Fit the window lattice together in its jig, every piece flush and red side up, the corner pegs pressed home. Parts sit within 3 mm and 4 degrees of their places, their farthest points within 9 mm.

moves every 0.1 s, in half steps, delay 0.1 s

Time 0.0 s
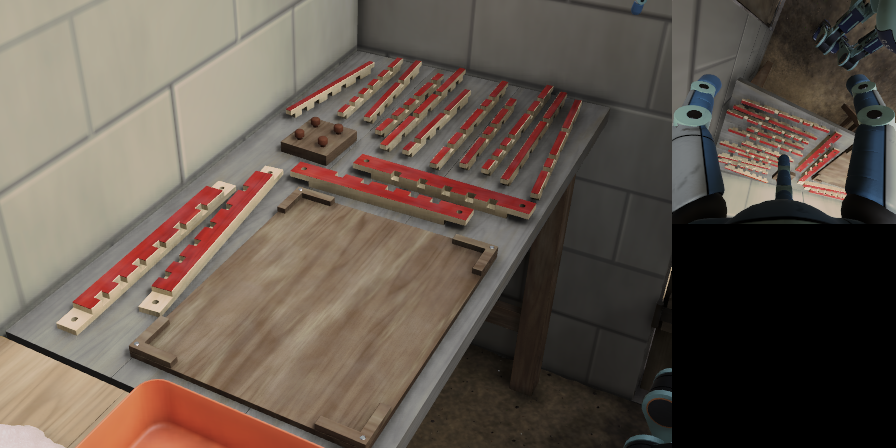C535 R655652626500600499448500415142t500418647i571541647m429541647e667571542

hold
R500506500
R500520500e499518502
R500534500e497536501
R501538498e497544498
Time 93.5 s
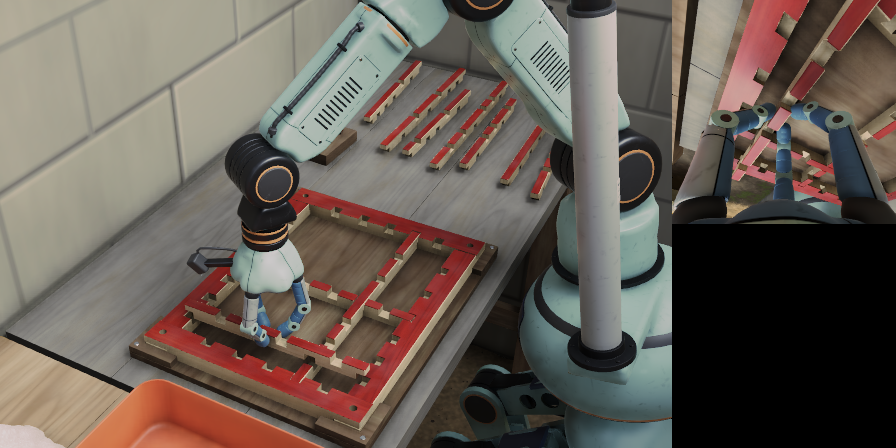C535 R476710482501600497547502588018t500481646i515508646m486508645e539596517

R498512499
R500510500
R500510500
R500512500
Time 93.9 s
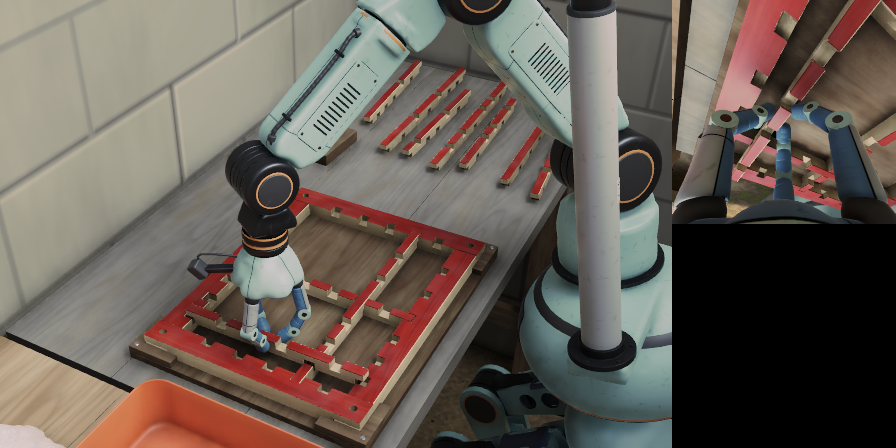C535 R476712482500600497547503588018t500481646i514508646m486507645e538597516

R500512500
R500512500
R500514500
R500514500
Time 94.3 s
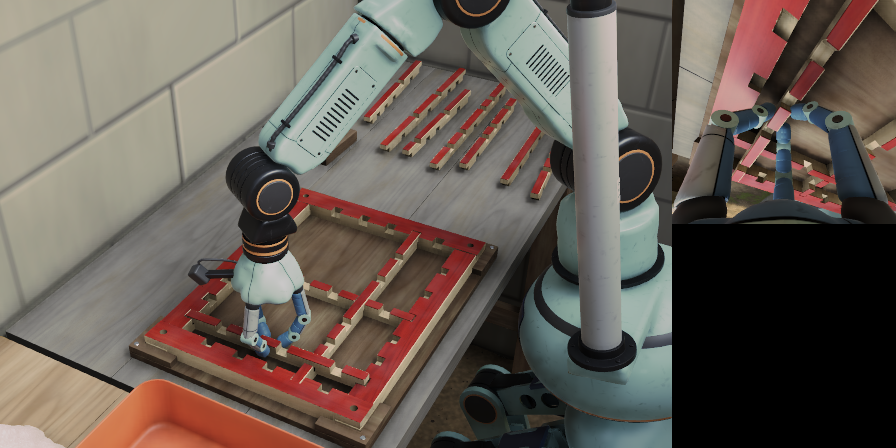C535 R476714482500600497547503588018t500481646i514508645m486507645e537598516

R500498500
R500496500
hold
hold
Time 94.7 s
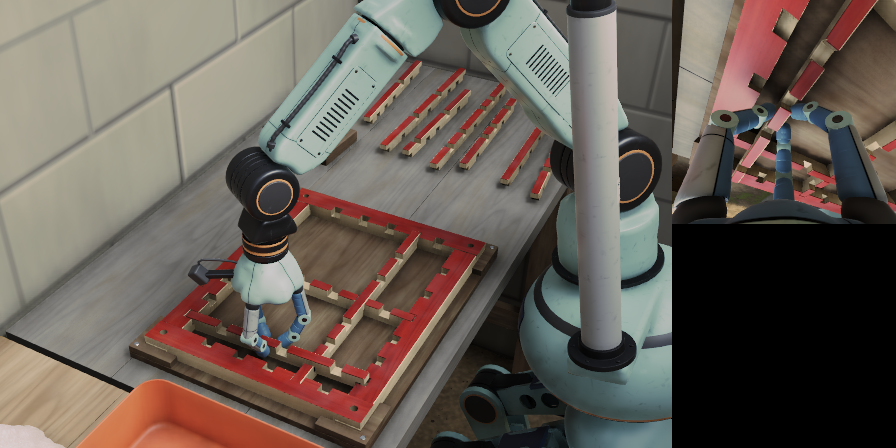C535 R476714482501600497547503588018t500481646i514508646m486508645e537598516

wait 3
R499500502
hold
hold
R500502500
R500504500
R501504503
R499506502
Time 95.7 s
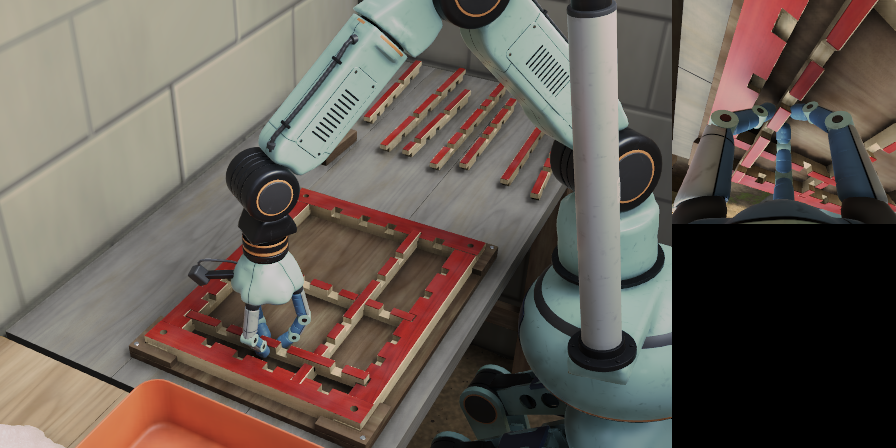C535 R476715482500600497547503588018t500481646i514508646m486508645e537598516

R500508500
R500500500
hold
hold
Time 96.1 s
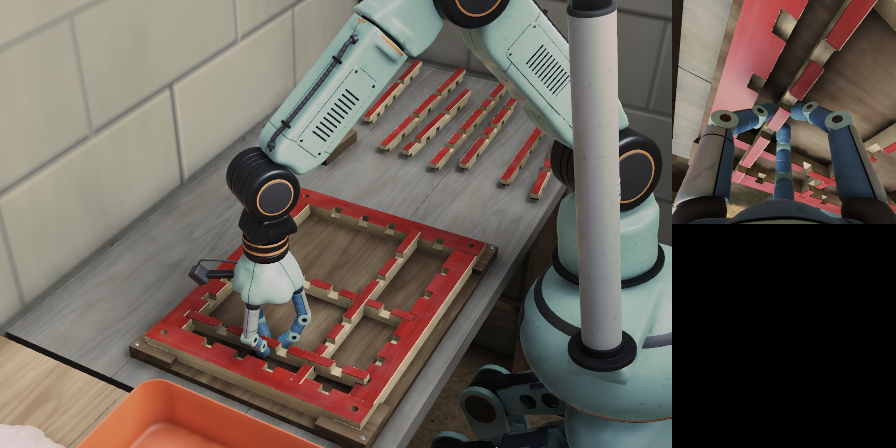C535 R476714482500600497547503588018t500481646i514508645m486507645e537598516

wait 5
R500500500
R501500503
R501502503
R500502500
R498504499
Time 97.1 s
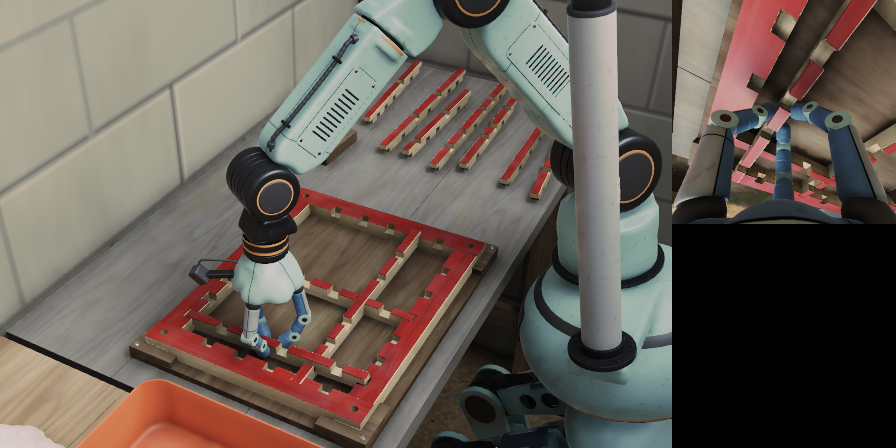C535 R476715482500600497547503588018t500481646i514508645m486507645e537598516

R498504499
R500506500
R500506500
R499506502
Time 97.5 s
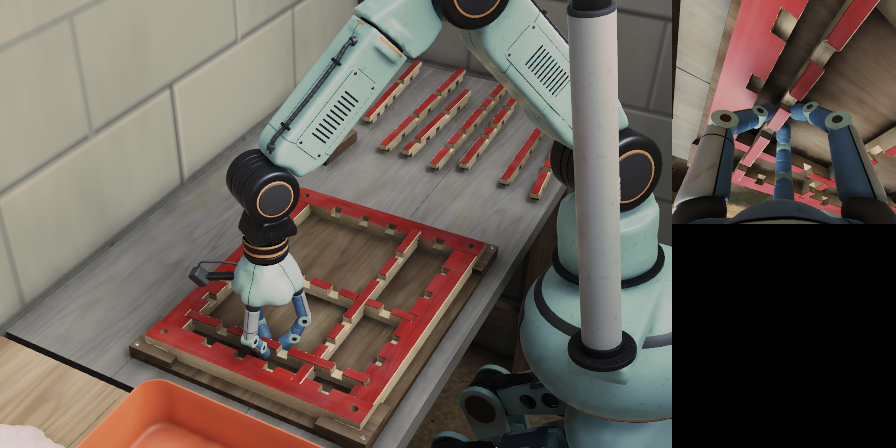C535 R476715482500600497547503588018t500481646i514508645m486508645e537598516

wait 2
Rt500505498i499497499m501498500
R500500500t500501500i500499500m500499500
R500496500t500498500i501501500m499501500
R499490502t500496500i503502500m497502500
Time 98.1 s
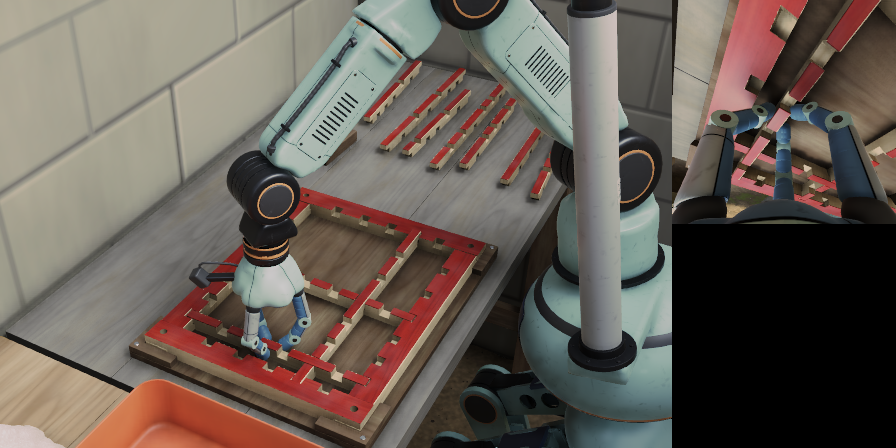C535 R476716482500600497547503588018t500481646i514508645m486508646e537599516

R501468503i503501500m496502500
R505448507500502500500t500501500i501500500m499500500
R520446534500508500500t500499500i503501500m497501500
R537456564500516500500i504502501m497502501
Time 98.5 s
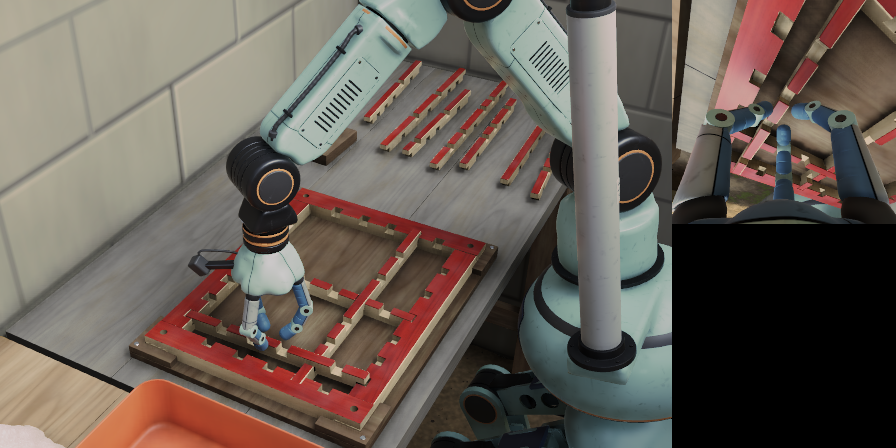C535 R477709483500600497547503588025t500477647i516509645m483510646e540596517

R547476584500522500500t500498500m496503501
R551492593501526498500i503502501
R553500594501526498500t500499500
R554500597501526498500
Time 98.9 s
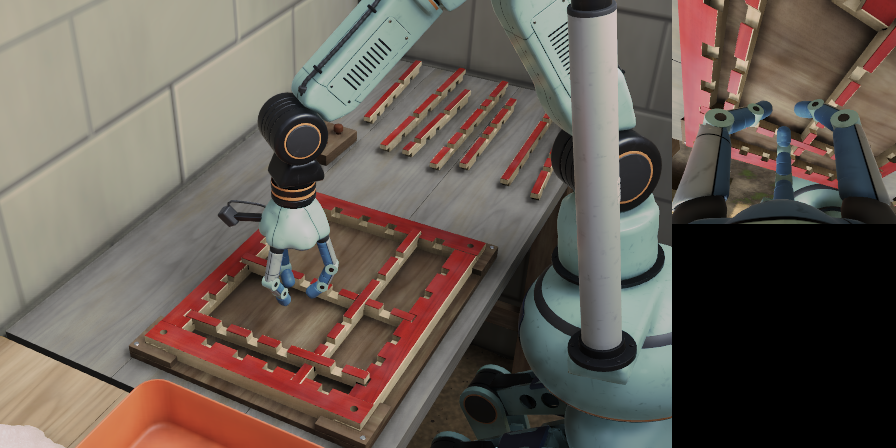C535 R486703500500600497560503580031t500476647i520511646m480512646e551588526

R554500597501526498500i501501500
R553500594503528499500
R554500597503528499500
R554500597503526499500
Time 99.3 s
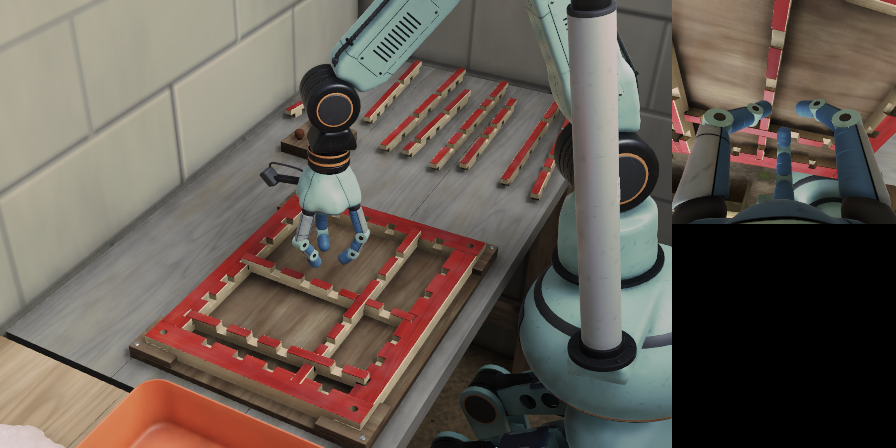C535 R498703520499600497575503566033t500475647i521512646m479512647e563583534

R554500597503526499500
R554500597503528499500
R552500596501526498500
R552500596501526498500
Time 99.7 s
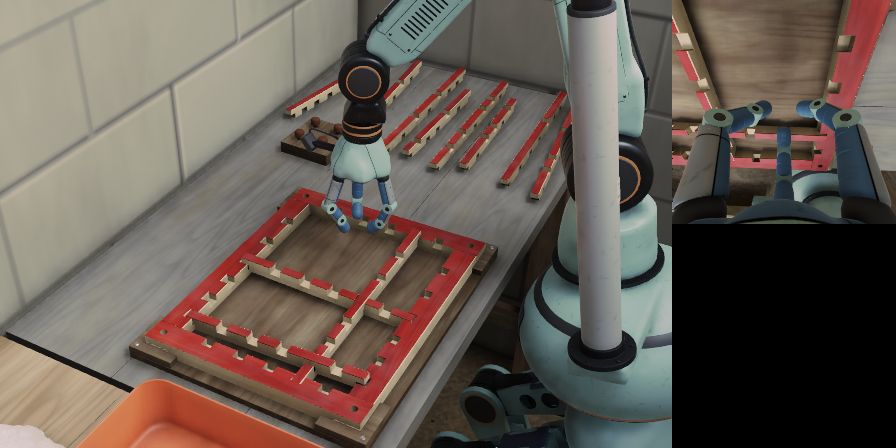C535 R510703541498600497587503549033t500475647i521512646m479512647e573580537

R554500597504526497500
R554502597504526497500
R552500596503526499500
R553500598503528499500
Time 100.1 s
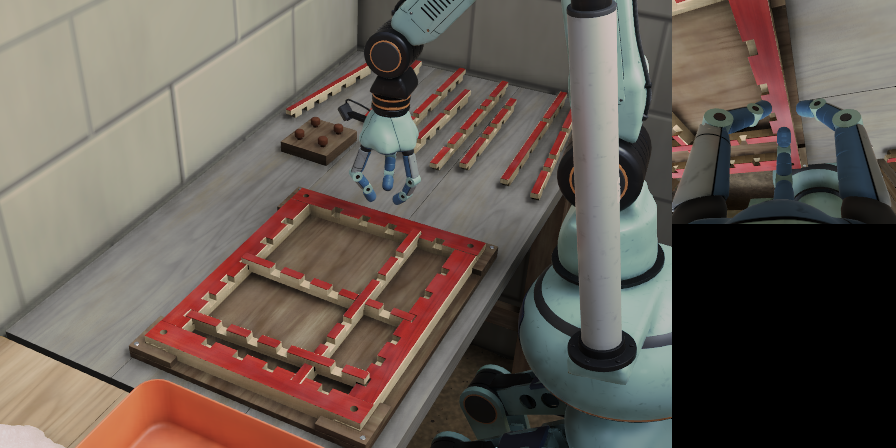C535 R522703561499600498595502531033t500475647i521512646m479512647e578578537

R553500598504528497500
R553500598502526497500
R551500597501526498500
R554500597503526499500
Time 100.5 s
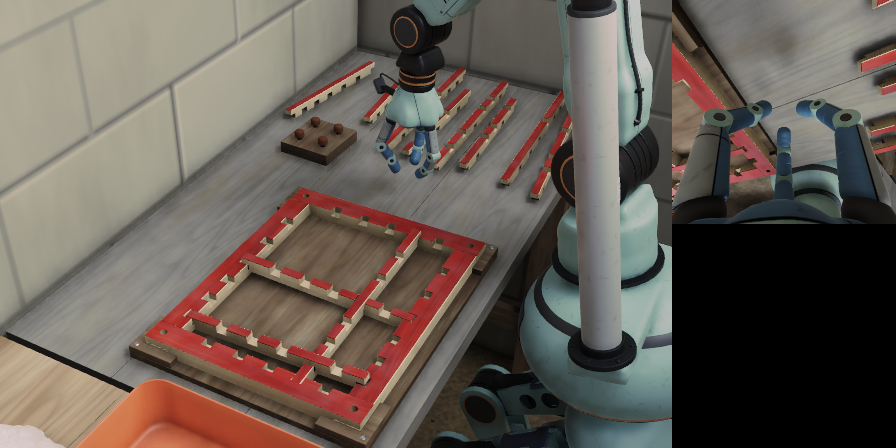C535 R534703582499600498599501511033t500475647i521512646m479512647e578579539

R554500597504526497500
R554500597502526497500
R553500598501526498500
R554502599501528498500
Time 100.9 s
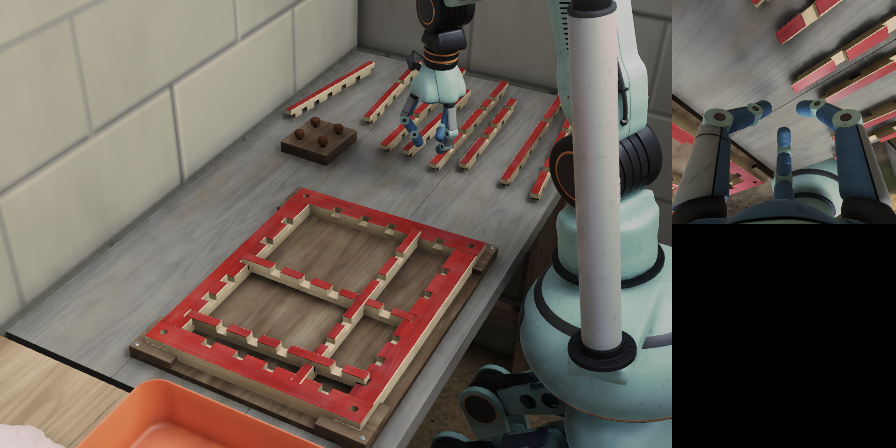C535 R546703602499600499600501491033t500475647i521512646m479512647e575581546

R553502598501528498500
R553500598504526497500
R553500598504526497500
R552502596501526498500
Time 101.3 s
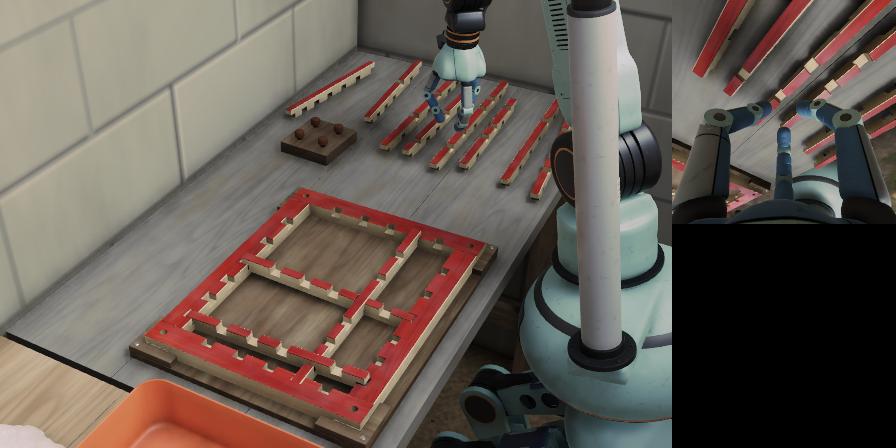C535 R558703623499600499596501470033t500475647i521512646m479512647e574585558

R549506592501524498500
R543514579501520498500
R528526552501514498500
R513536526503508499500
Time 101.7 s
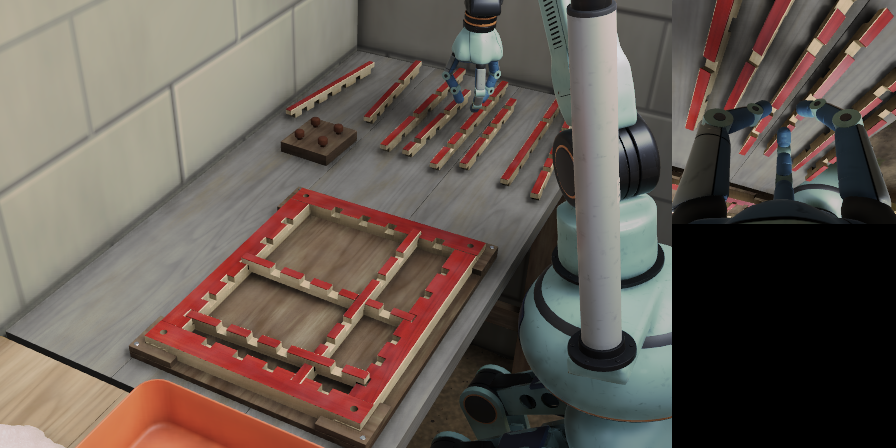C535 R568704640500600499589500455033t500475647i521512646m479512647e575591572

R504530509503504499500
R501516503
R500508500
hold
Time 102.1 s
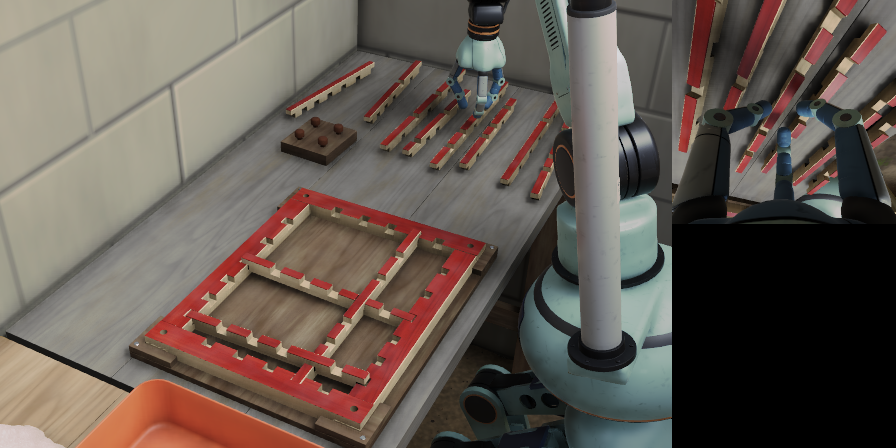C535 R571710645500600500587500450033t500475647i521513646m479512647e575594577

hold
R500500500
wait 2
R500512500
R500522500
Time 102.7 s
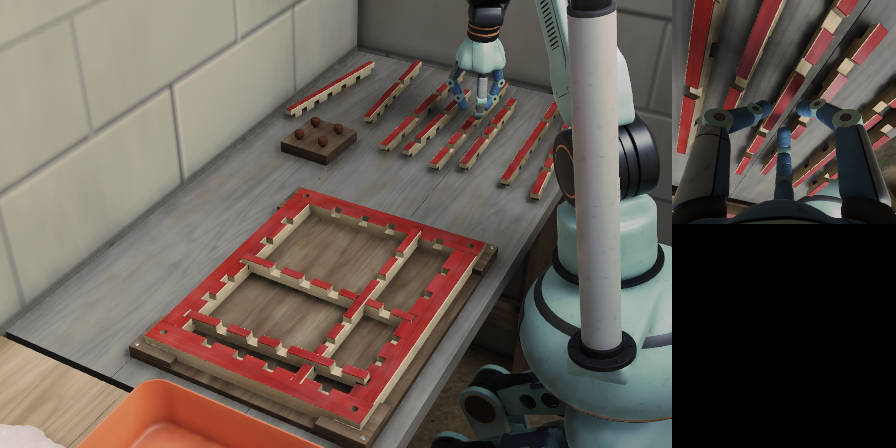C535 R571711645500600500587500450033t500475647i521513646m479512647e575594577

R500526500
R500524500
R500520500
R498516499
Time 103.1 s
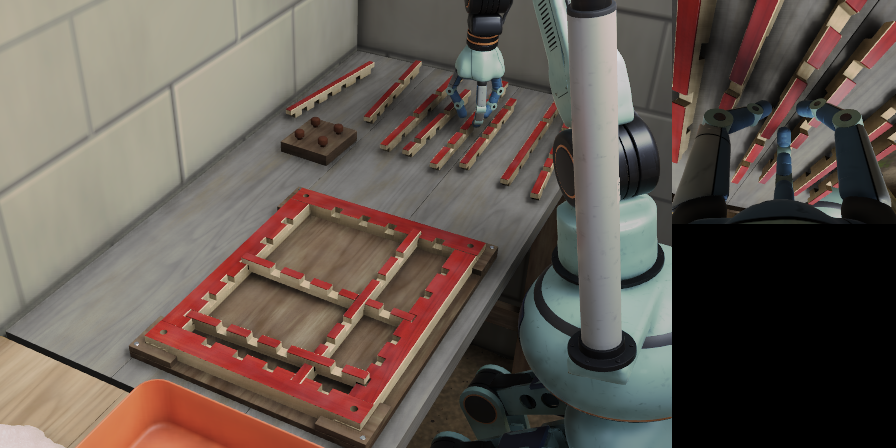C535 R571716645500600500587500450033t500475647i521512646m479512647e575596580

hold
R500502500
hold
hold
Rt500506500i495497500m505497500
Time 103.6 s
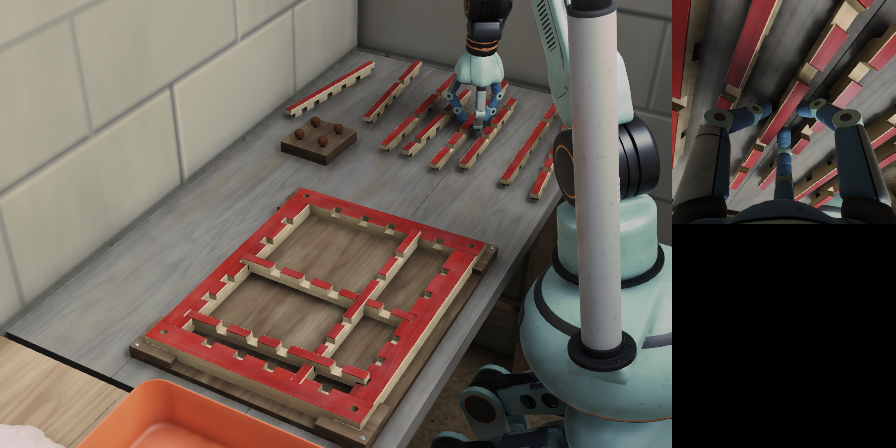C535 R571718645500600500587500450033t500475647i521513646m479512647e575597581

Rt500512500i490494500m510494500
Rt500509500i492495500m507496500
Rt500503499i496497498m505497498
Rt500505496i494495495m507495495
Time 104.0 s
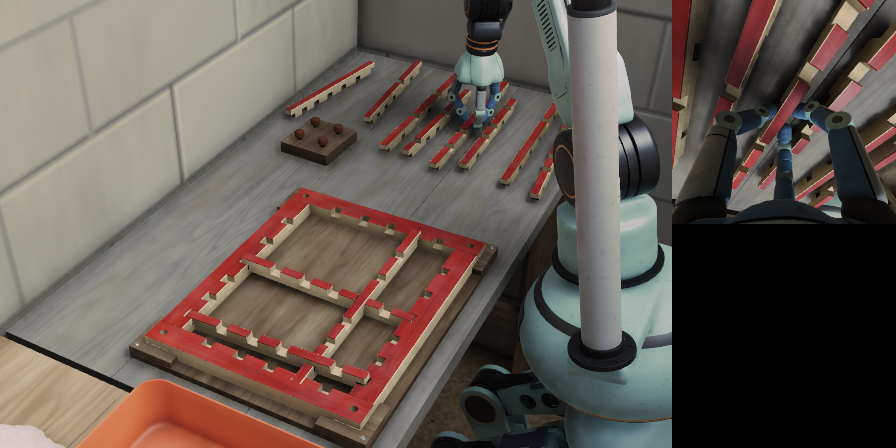C535 R571718645500600500587500450021t500482648i516510647m484510648e575596581

hold
Rt500509497i492495497m508494496
Rm507495497
hold
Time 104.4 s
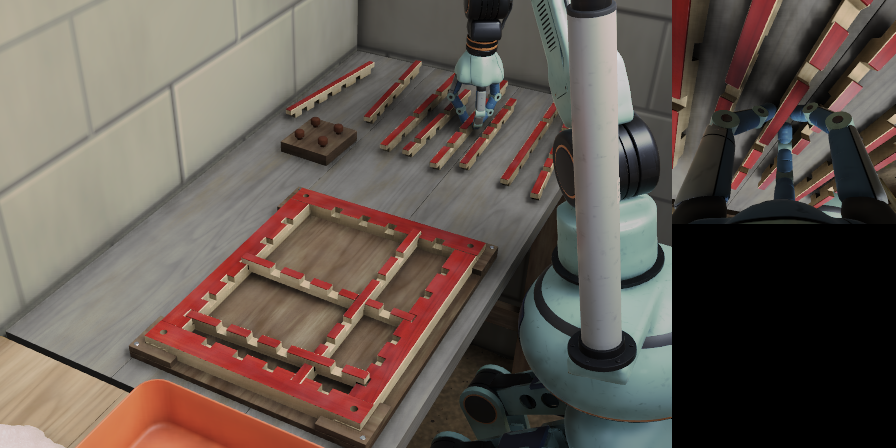C535 R571718645500600500587500450017t500481646i513509645m487509645e575597581

hold
hold
R500472500
R497444496500498500500
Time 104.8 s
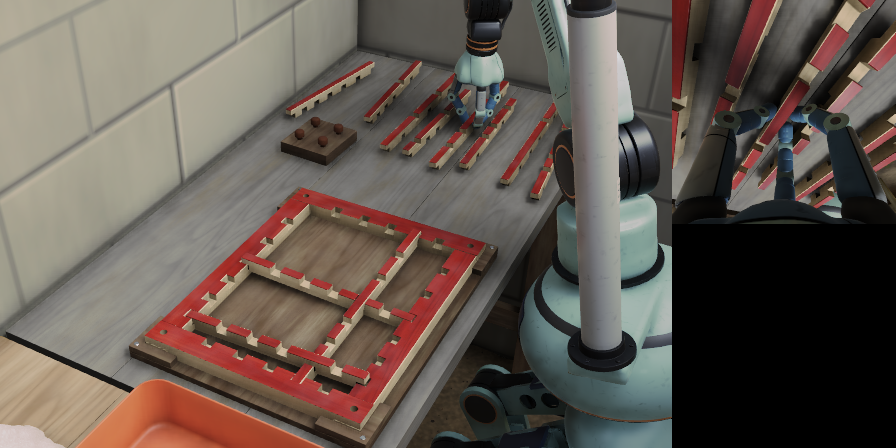C535 R571717645500600500587500450015t500482647i511509646m489509645e575597581

R488426484500490500500
R480426470500482500500
R471448458500472500500
R465476453499466502500i496494497m504494497
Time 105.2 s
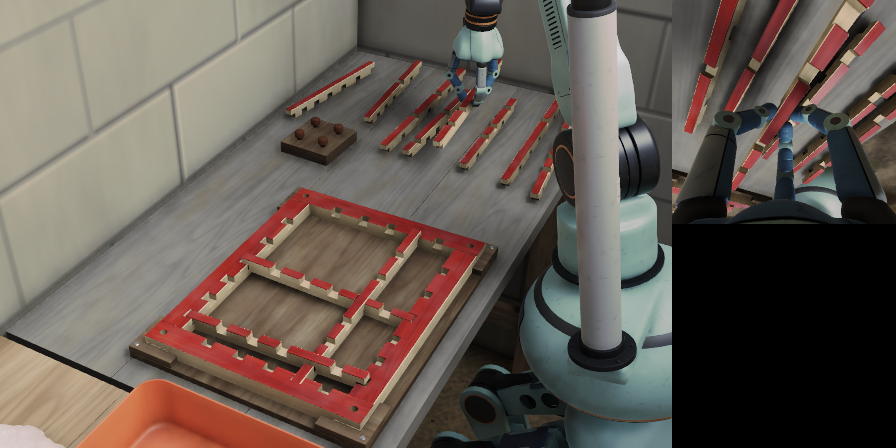C535 R568702641500600501591500459015t500482647i511509646m489509645e575590571

R461494451499464502500
R459500450499462502500
R462500449500462500500
R462500449500462500500
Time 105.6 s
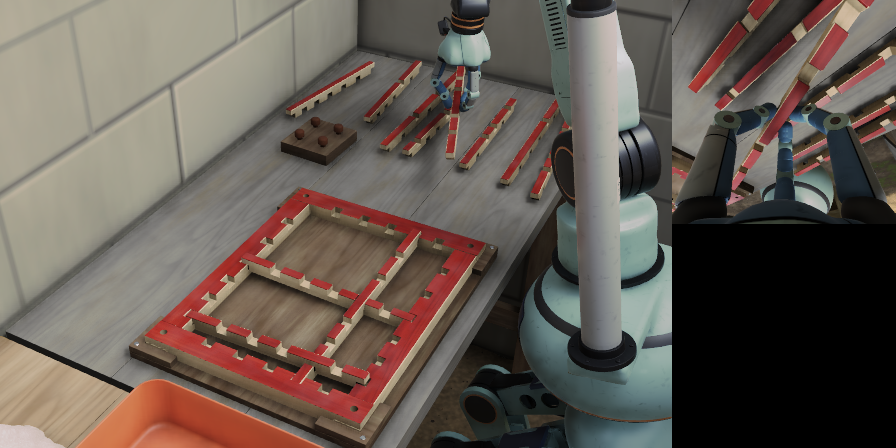C535 R559701630499600500599501486015t500482647i511509645m489509645e574586563

R462500449499462502500
R462500449499462502500
R462500449499464502500
R462500449499464502500
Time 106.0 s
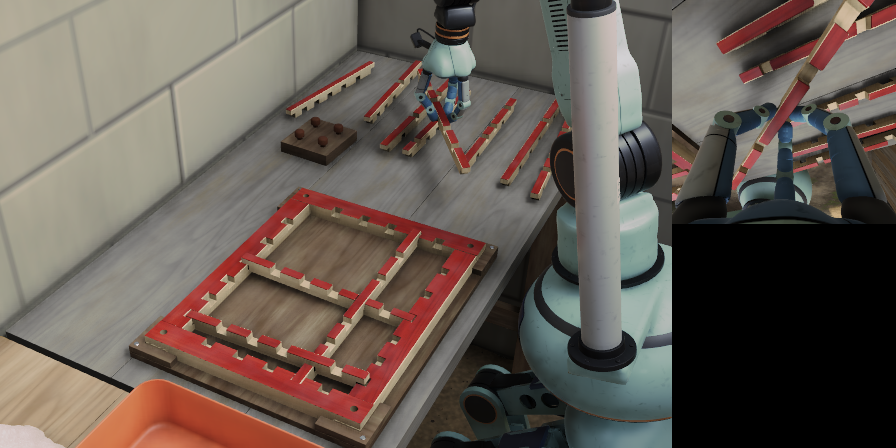C535 R552701620499600500599501511015t500482647i511509645m489509645e573584555

R460500448499462502500
R460500448499462502500
R462500449497462501500
R462500449497462501500
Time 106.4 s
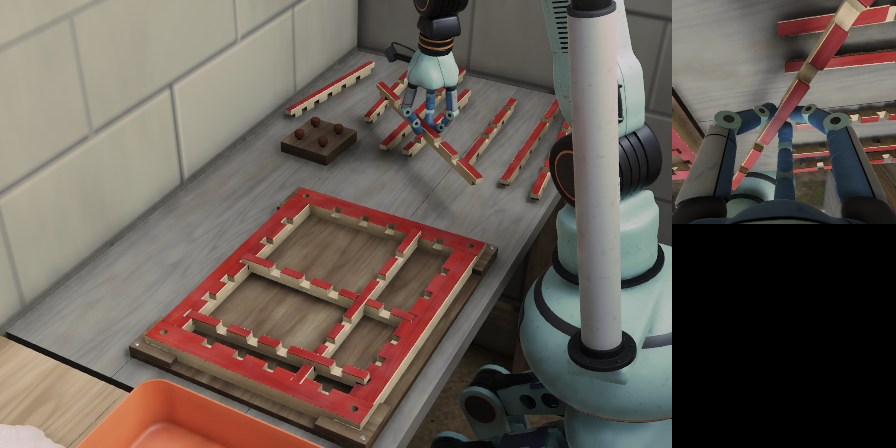C535 R542701608498600499591502542015t500482647i511509645m489509645e573582549

R461498451499464502500
R462498449499464502500
R462500449497462501500
R462500449497462501500
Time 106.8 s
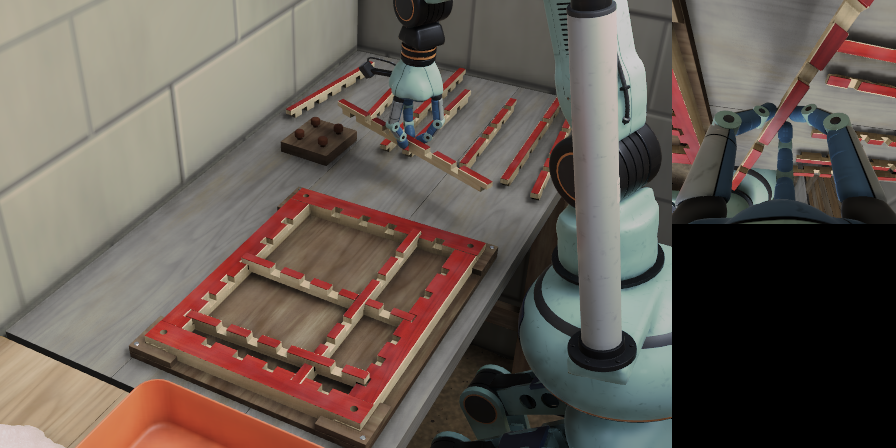C535 R535701598498600498578503563015t500482647i511509645m489509645e574581545

R462500449499464502500
R460500448499462502500
R460500448497462501500
R460500448497462501500
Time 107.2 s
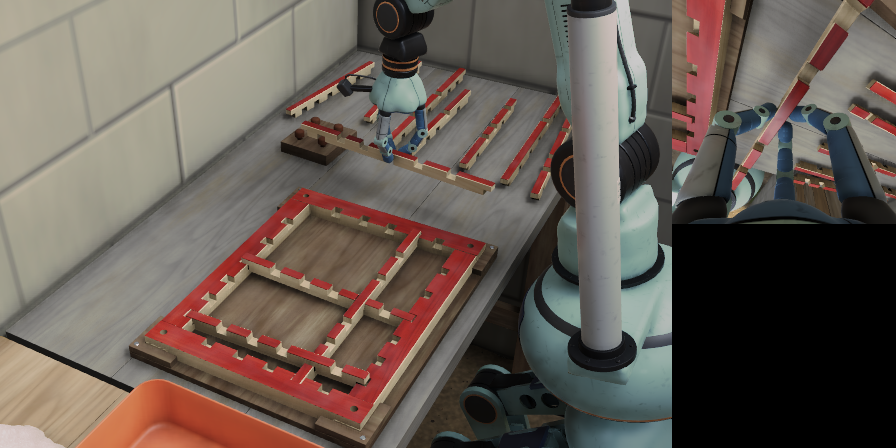C535 R525701586498600497553503584015t500482647i511509645m489509645e573580543

R462500449497464501500
R462500449497462501500
R461500451499462502500
R459500450499464502500
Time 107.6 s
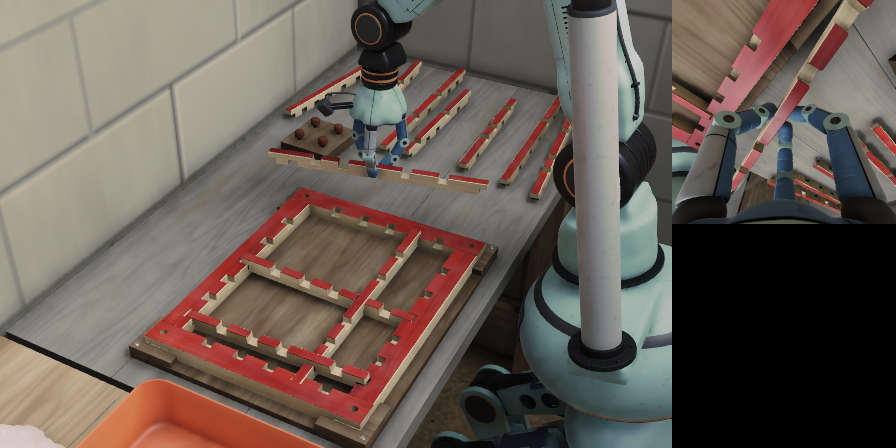C535 R517701575500600495528505596015t500482647i511509645m489509645e572581542

R460500448497464501500
R462500449497462501500
R462498449497462501500
R462500449497462501500
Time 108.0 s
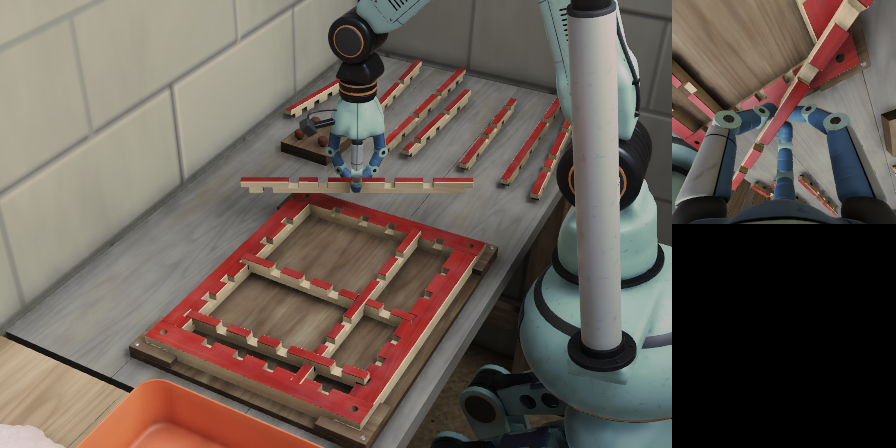C535 R508701564501600495499505600015t500482647i511509645m489509645e569581541

R462500449497462501500
R460500448497462501500
R460500448498464499500
R462500449500464500500
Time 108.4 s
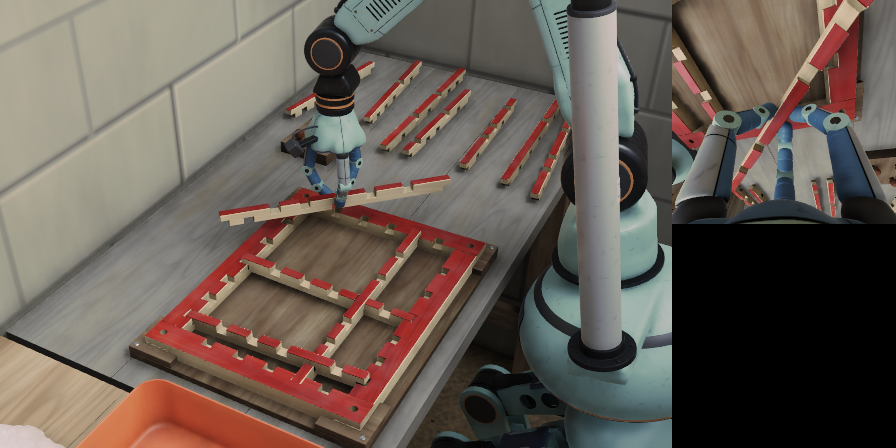C535 R499701553503600494471507596015t500482647i511509645m489509645e564583541

R460500448499462502500
R462500449497462501500
R462500449498464499500
R460498448498464499500
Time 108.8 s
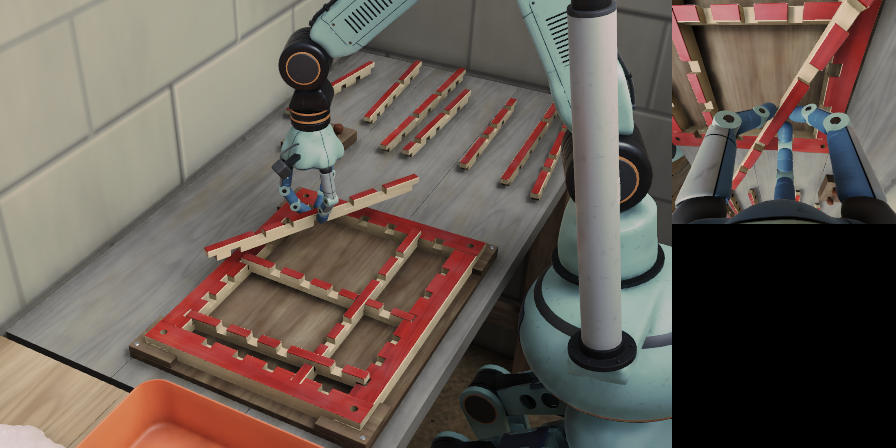C535 R491701541505600494446507584015t500482647i511509645m489509645e558585539

R460500448498462499500
R462500449498462499500
R462502449498462499500
R463506452499464502500
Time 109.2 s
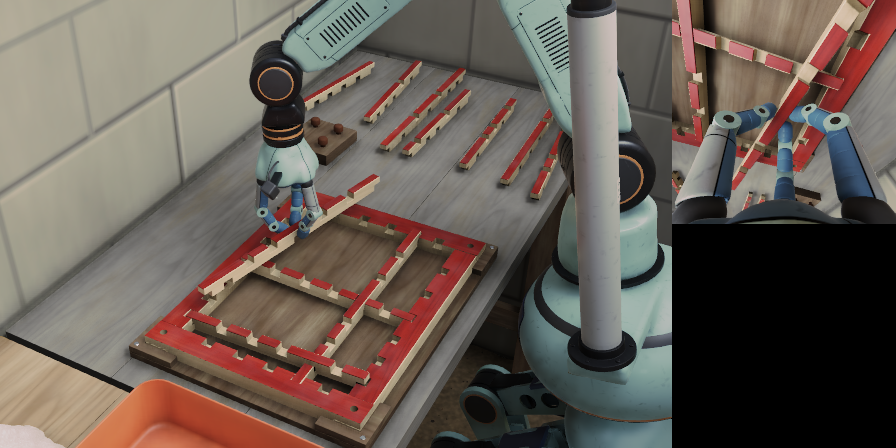C535 R482701530507600495424509565015t500482647i511509645m489509645e551589536

R471516461499472502500
R481524473498482499500
R489522487498490499500
R495514497
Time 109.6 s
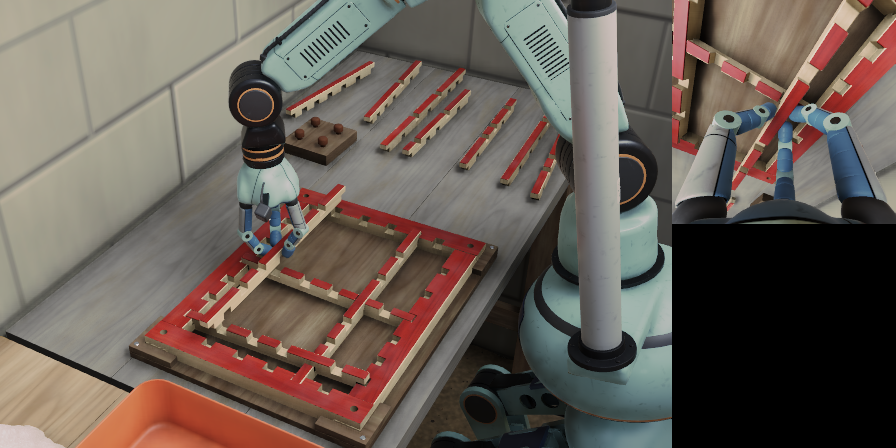C535 R477705523509600496414510550015t500482647i511509645m489509645e544593533

R500508500
R502504501
hold
R500500500
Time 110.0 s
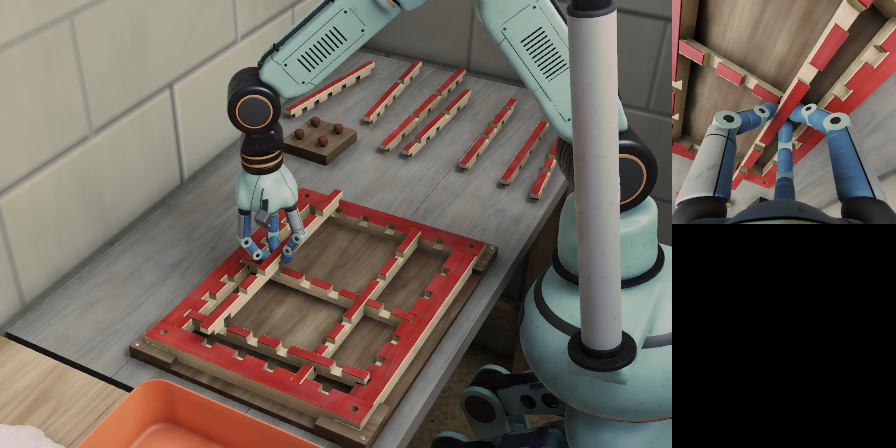C535 R476707523508600496413509549015t500482647i511509645m489509645e542594533

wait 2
R500502500
R500506500
R500510500
R500512500
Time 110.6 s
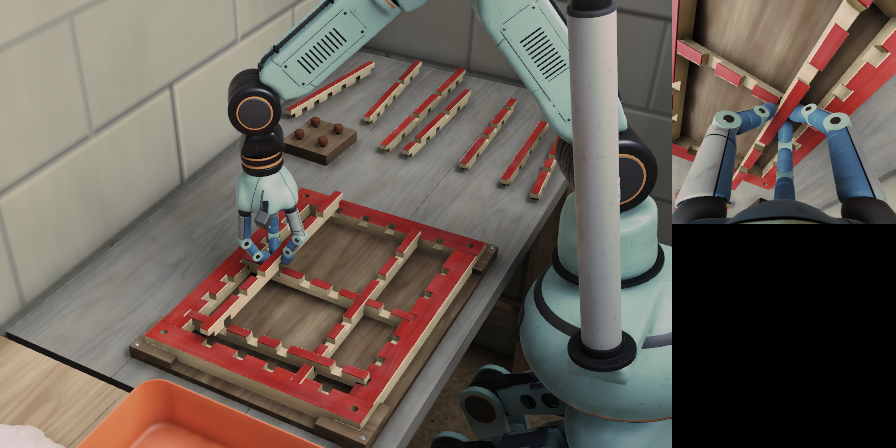C535 R476707523508600496413509549015t500482647i511509645m489509645e542594533

R500512500
R500510500
R500510500
R500510500
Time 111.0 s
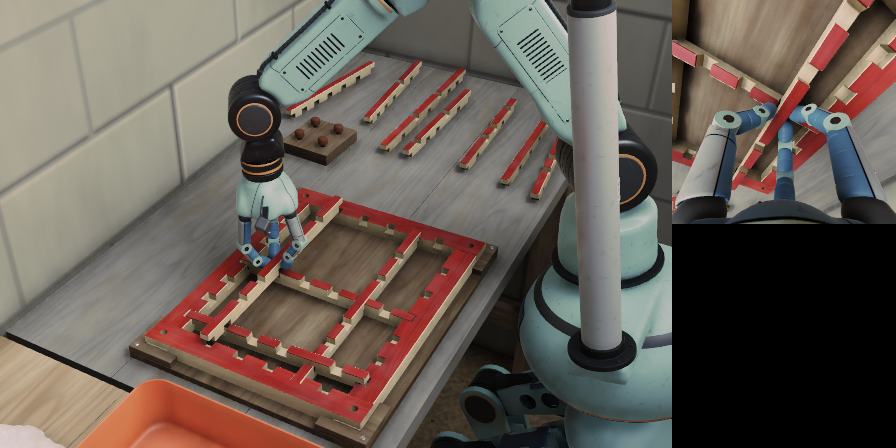C535 R476710523508600496413509549015t500482647i511509645m489509645e541595533

R502508501
R502504501
hold
hold
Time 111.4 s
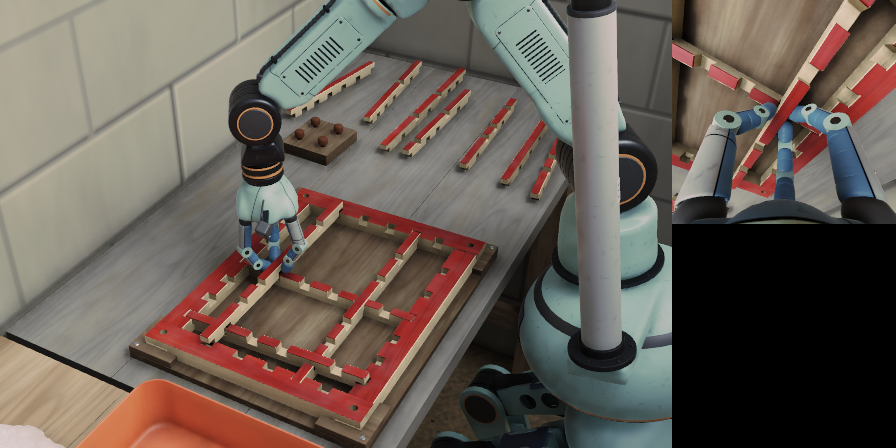C535 R476711523508600496413509549015t500482647i511509645m489509645e540595533

R500500500t500507497i496496498m504496498
Rt500503499i498498499m502498499
Rt500499500i501500500m499500500
Rt500497500i503501500m497501500
Rt500495500i504502500m496502500
Rt500495499i507503500m493503500
Rt500497499i507502501m493502501
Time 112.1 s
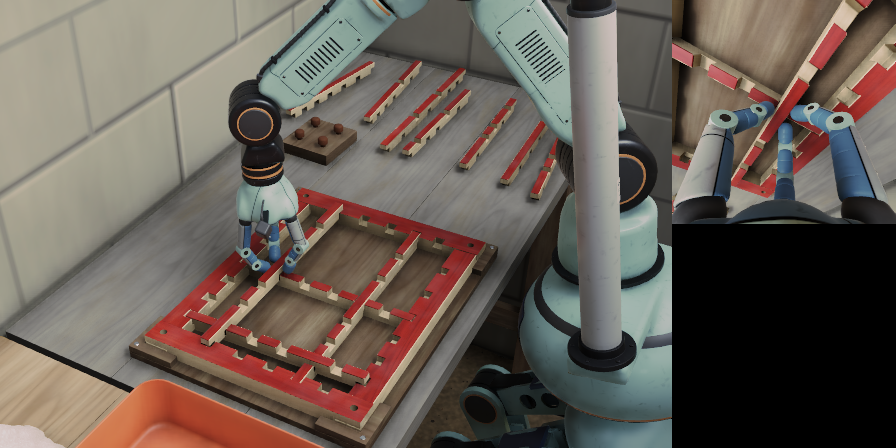C535 R476711523508600496413509549022t500477648i514510645m486510645e540595533

hold
hold
R500498500t500501500
R500494500
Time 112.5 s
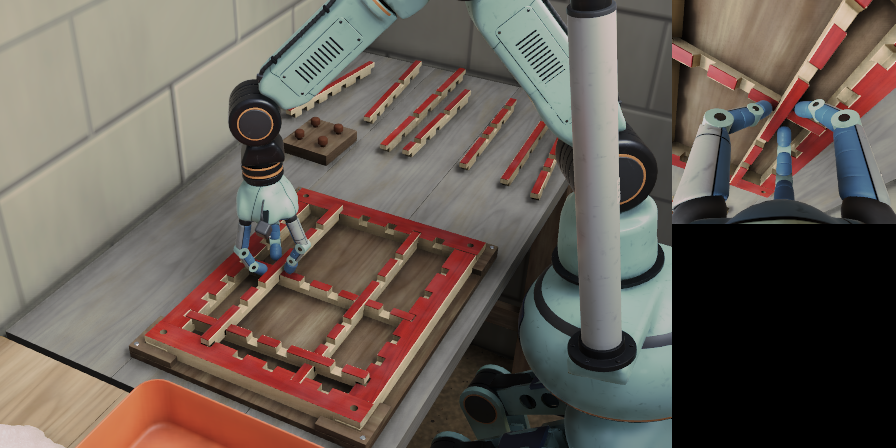C535 R476711523508600496413509549031t500476647i520512646m480512646e540595533

R500486500
R500480500501500503500
R506480497
R513484493501500503500
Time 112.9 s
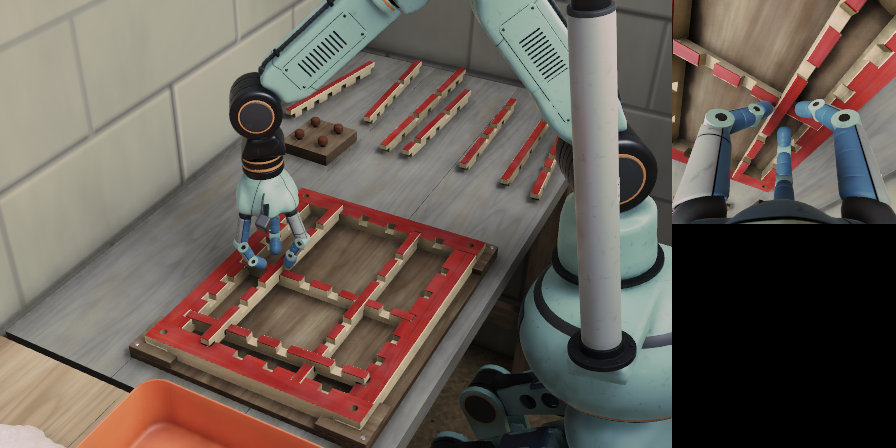C535 R477708523507600496413508549031t500476647i520512646m480512646e542594533

R517490491503500504500
R519496490
R514500492
hold
